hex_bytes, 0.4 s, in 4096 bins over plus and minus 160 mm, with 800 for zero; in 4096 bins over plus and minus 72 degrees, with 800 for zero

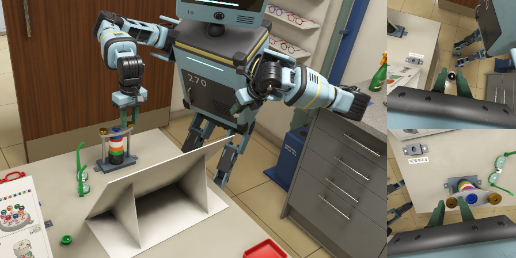R -140 722 1122, 1 100 0, -74 1 -68, 33. L 226 646 1148, -30 85 43, 82 -1 58, 23. Base. Camera 888, 6 54 84, 99 -12 0

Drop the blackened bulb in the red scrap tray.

7FE8007E67FF8007C4A287ED7F47F58078007F4DFD800800800
